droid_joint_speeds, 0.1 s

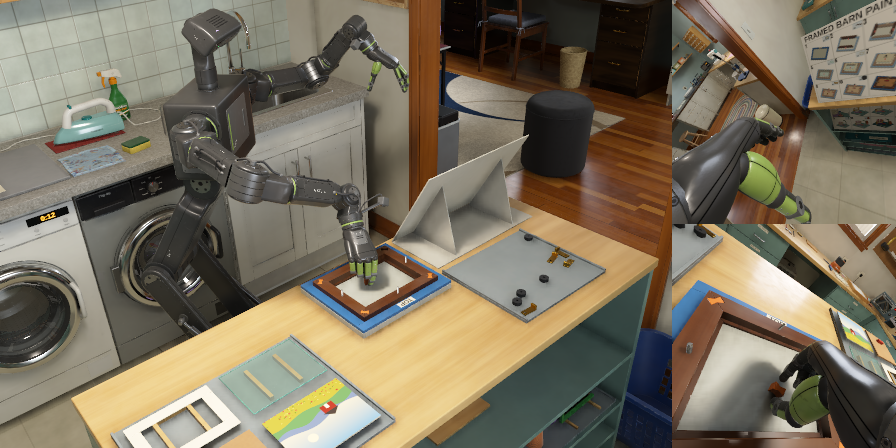R joints 91 46 -116 92 53 -79 117, 542 -340 41, 0 0 -100, 51 -86 0, 13, tips 14 27 124, 15 66 125, 6 43 74, -10 40 66, -22 39 59. L joints 74 57 -35 102 65 -101 29, 508 339 330, 0 0 -100, -100 0 0, 96, tips 15 12 123, 21 -106 124, 4 -106 125, -13 -107 122, -28 -104 102. Torso joints 468. Base. Camera 805 -1773 1061, -20 84 -50, 98 20 -6

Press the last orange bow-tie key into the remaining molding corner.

[0.00, 0.00, 0.00, 0.00, 0.00, 0.00, 0.00, 0.86, 0.000, 0.000, 0.000, 0.000, 0.000, 0.000, 0.000, 0.000, 0.000, 0.000, 0.000, 0.000, 0.000, 0.000, 0.000, 0.00, 0.00, 0.00, 0.00, 0.00, 0.00, 0.00, 0.00, 0.000, 0.000, 0.000, 0.000, 0.000, 0.000, 0.000, 0.000, 0.000, 0.000, 0.000, 0.000, 0.000, 0.000, 0.000, 0.000, 0.000, 0.000, 0.00]
